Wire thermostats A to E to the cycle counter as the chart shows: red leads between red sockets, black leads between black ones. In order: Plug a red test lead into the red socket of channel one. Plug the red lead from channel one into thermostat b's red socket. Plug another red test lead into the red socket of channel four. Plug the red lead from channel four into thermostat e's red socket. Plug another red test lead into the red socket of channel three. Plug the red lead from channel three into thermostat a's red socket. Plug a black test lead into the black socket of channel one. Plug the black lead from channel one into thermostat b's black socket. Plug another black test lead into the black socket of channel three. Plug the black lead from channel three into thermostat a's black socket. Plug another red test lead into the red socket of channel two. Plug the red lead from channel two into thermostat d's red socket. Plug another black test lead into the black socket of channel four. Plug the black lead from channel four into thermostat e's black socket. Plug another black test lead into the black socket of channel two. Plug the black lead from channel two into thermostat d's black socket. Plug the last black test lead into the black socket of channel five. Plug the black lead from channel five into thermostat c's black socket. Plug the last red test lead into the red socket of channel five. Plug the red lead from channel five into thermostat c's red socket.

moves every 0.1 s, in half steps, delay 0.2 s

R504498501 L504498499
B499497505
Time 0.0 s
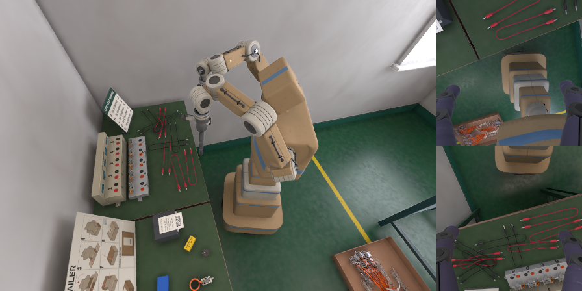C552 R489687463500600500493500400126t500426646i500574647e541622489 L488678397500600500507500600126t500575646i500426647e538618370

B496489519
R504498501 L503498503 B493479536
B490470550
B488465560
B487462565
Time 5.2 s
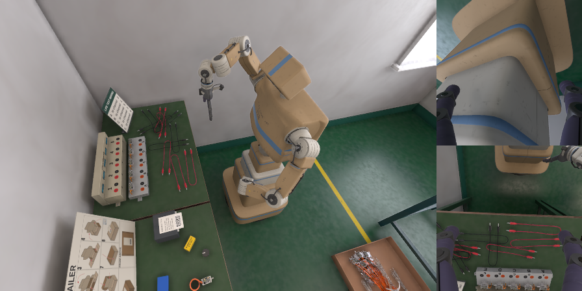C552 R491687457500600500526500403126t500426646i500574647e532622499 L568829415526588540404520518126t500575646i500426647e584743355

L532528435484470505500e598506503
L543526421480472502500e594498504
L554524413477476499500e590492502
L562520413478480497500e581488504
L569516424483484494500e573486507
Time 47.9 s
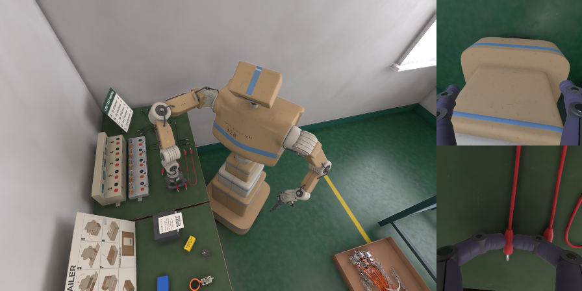C552 R448769380501600495594500534006t500488629i500510630e435669428 L612846391488596524449515415126t500575646i500426647e650738401

Rt500514490
R499496502i500478485
R501496503
hold
R499496502
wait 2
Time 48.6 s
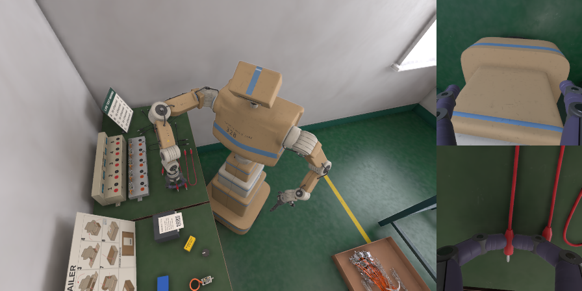C552 R448768380501600495594500534004t500489629i500510630e435669429 L612846391488596524449515415126t500575646i500426647e650738401

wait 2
R499474502499498502500e503476503
R495448503498494506500
R483430501498486514500
R469430498497478522500
R460438493497474528500
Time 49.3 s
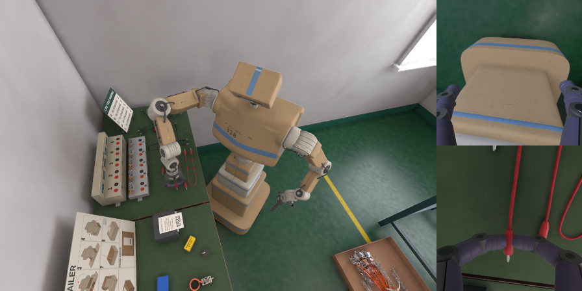C552 R446761380498600494593504537004t500489629i500510630e435664430 L612846391488596524449515415126t500575646i500426647e650738401

R454444493498474531500
R451452494501476530500e513474500
R449456494501476530500e508484501
R450460492501476530500e513482498
R449460494503476530500
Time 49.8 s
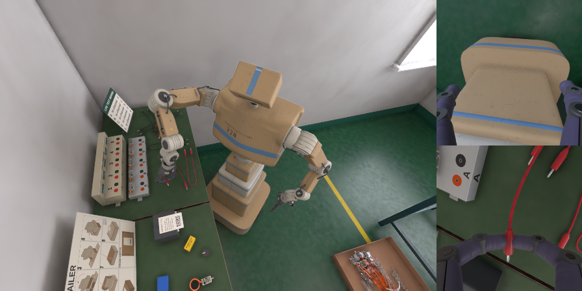C552 R434746378475596489578527557004t500489629i500510630e439653431 L612846391488596524449515415126t500575646i500426647e650738401

R449462494505476531500
R449466494505478531500e510492495
R449468494506478534500e504502493
R451470494506478532500
R451470494508478532500
